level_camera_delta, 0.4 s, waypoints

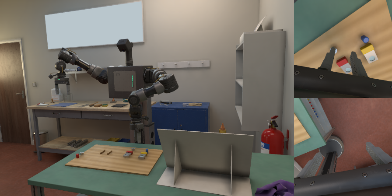R -660 167 1682, 0 100 0, -88 0 47, 110. L -80 470 1392, 1 100 0, 45 -1 -90, 38. Base. Camera 557, -1 14 99, 100 4 0

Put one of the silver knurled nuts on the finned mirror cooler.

R500500500 L467536513501496501500 B500500500
